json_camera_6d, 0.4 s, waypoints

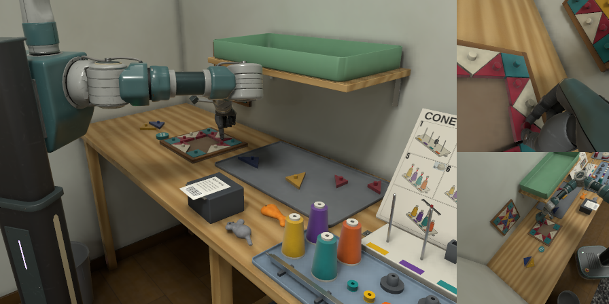R -24 -67 1510, 4 92 39, 7 -39 92, 1, tips 15 35 124, 16 57 126, 6 45 63, -10 42 56, -22 42 51. Base. Camera 558, -3 -92 -39
{"arm": {"position": [-0.024, -0.067, 1.510], "rotation": [-0.997, 0.011, 0.076, 0.066, -0.392, 0.918], "gripper": 0.001, "thumb": [0.015, 0.035, 0.124], "index": [0.016, 0.057, 0.126], "middle": [0.006, 0.045, 0.063], "ring": [-0.010, 0.042, 0.056], "little": [-0.022, 0.042, 0.051]}, "base": [0.000, 0.000, 0.000]}

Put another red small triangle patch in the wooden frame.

{"arm": {"position": [-0.016, -0.065, 1.511], "rotation": [-0.997, 0.011, 0.076, 0.066, -0.392, 0.918], "gripper": 0.000, "thumb": [0.017, 0.044, 0.122], "index": [0.017, 0.049, 0.122], "middle": [0.006, 0.045, 0.062], "ring": [-0.010, 0.043, 0.056], "little": [-0.021, 0.041, 0.051]}, "base": [0.000, 0.000, 0.000]}
